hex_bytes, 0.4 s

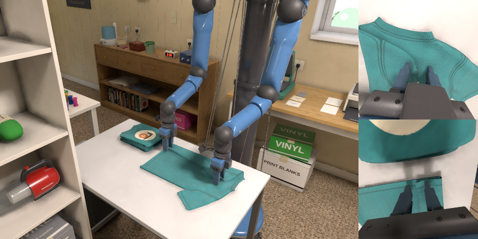R -45 798 1194, 0 100 0, 57 0 82, 30. L 188 796 948, 0 100 1, -57 0 -82, 40. Base. Camera 823, 1 47 88, 100 -2 0

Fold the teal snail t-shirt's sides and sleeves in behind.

7FB84A83F800800800D728007B084E7F980B800CAC800800800
